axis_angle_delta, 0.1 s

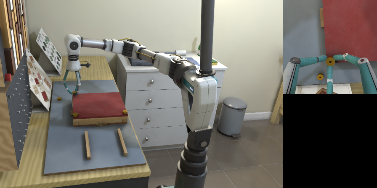R 605 -440 81, 0 0 -100, 55 84 0, 19, tips 0 -15 199, 15 9 199, -13 8 199. Base. Camera 617 1050 784, -24 -87 -43, -97 24 7

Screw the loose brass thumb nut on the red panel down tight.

position: 0.0 0.0 -0.1; rotation: 0.00 0.00 -1.00 30.0; gripper: 0.5; thumb: 0.0 0.7 -0.2; index: -0.9 -0.5 -0.3; middle: 0.9 -0.4 -0.3
base: 0.0 0.0 0.0
